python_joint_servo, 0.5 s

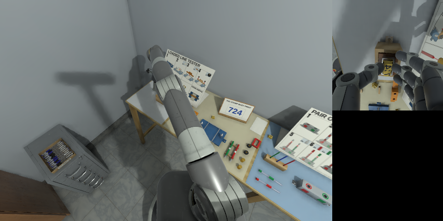R joints -22 72 -22 36 -12 96 19, 777 174 108, -8 -9 -99, 79 -62 -1, 14, tips 0 -19 175, 30 26 179, 0 18 178, -30 25 179. Torso joints 786. Base. Camera 16 155 845, 61 -2 -79, -3 -100 0
arm.servo_j([-0.379, 1.258, -0.381, 0.629, -0.210, 1.671, 0.328])
arm.gripper.move(0.014)
arm.move_thumb(0.000, -0.019, 0.175)
arm.move_index(0.030, 0.026, 0.179)
arm.move_middle(0.000, 0.018, 0.178)
arm.move_ring(-0.030, 0.025, 0.179)
torso.move(0.786)
base.move(0.000, 0.000, 0.000)

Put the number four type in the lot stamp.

arm.servo_j([-0.379, 1.258, -0.375, 0.657, -0.196, 1.631, 0.339])
arm.gripper.move(0.001)
arm.move_thumb(0.000, -0.015, 0.173)
arm.move_index(0.030, 0.025, 0.179)
arm.move_middle(0.000, 0.012, 0.176)
